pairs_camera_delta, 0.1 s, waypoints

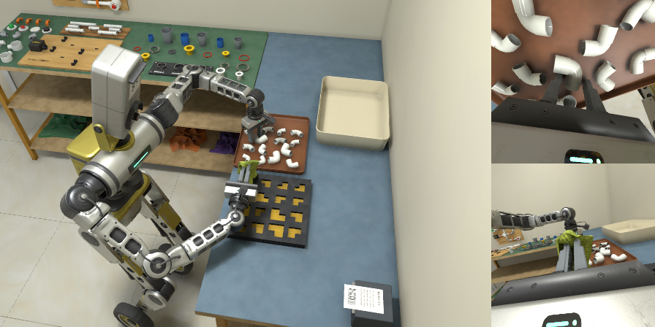R 3 15 1538, 18 -84 50, 98 13 -14, 6. L 41 -114 1838, 2 68 73, -76 49 -43, 40. Base. Camera 1292, -2 -68 -73

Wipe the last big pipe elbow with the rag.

R: position x=+0 y=+0 z=+0 rotation rx=-0.5 ry=+0.0 rz=+0.4 grip=-1 | L: position x=+0 y=-16 z=-19 rotation rx=-0.1 ry=+0.5 rz=+0.3 | base forward=+0 left=+0 turn_left=+0.0
